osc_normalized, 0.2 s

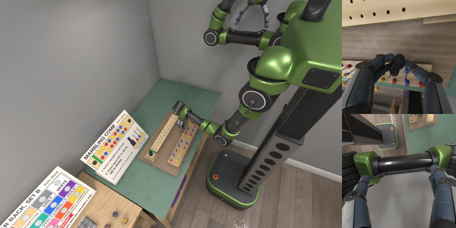R 260 -220 1526, 0 0 -100, 100 0 0, 126, tips 0 -75 146, 12 74 147, -12 74 147. L 502 131 865, 1 21 -98, -5 -98 -21, 19, tips 0 18 145, 12 -18 146, -12 -18 146. Base. Camera 77 759 1898, 42 -50 -76, -83 -55 -9

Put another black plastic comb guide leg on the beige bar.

[0.000, 0.000, 0.000, 0.000, 0.000, 0.000, -1.00, 0.000, 0.000, 0.000, 0.000, 0.000, 0.000, 0.000, 0.000, 0.000, 0.107, -0.059, 0.072, -0.001, -0.001, 0.167, 0.93, 0.000, 0.000, 0.000, 0.000, 0.000, 0.000, 0.000, 0.000, 0.000, 0.000, 0.000, 0.000]
